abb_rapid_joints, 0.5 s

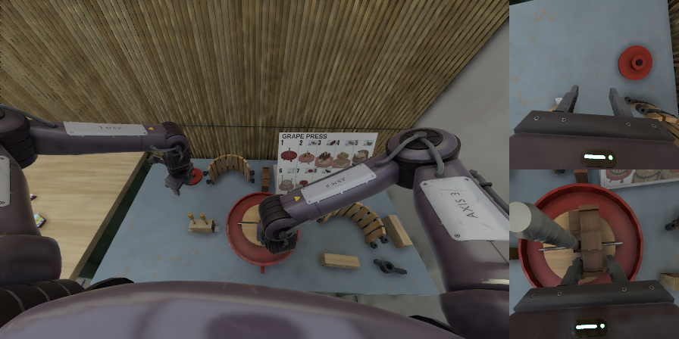R joints 87 12 -119 121 -72 -41 15, 348 -32 121, 40 3 -91, 8 -100 1, 47. L joints 102 48 -129 98 -69 -10 -144, 480 346 142, 7 28 -96, 97 -22 1, 57. Torso joints 808. Base. Camera 132 10 733, 62 6 -78, 10 -99 0
T_ROB_R: MoveAbsJ [86.8,11.8,-118.9,121.0,-72.3,-40.9,15.0], vmax, fine, tool0;
T_ROB_R: g_MoveTo 46.5;
T_ROB_L: MoveAbsJ [102.4,48.1,-129.2,98.2,-68.6,-9.8,-144.1], vmax, fine, tool0;
T_ROB_L: g_MoveTo 57.3;
Set_torso [808.2];
Set_base [0.0,0.0,0.0];

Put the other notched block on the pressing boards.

T_ROB_R: MoveAbsJ [100.0,13.8,-118.8,129.5,-71.7,-31.4,20.2], vmax, fine, tool0;
T_ROB_R: g_MoveTo 57.5;
T_ROB_L: MoveAbsJ [102.4,48.0,-129.1,98.2,-68.7,-9.8,-143.9], vmax, fine, tool0;
Set_base [0.0,-0.1,0.0];
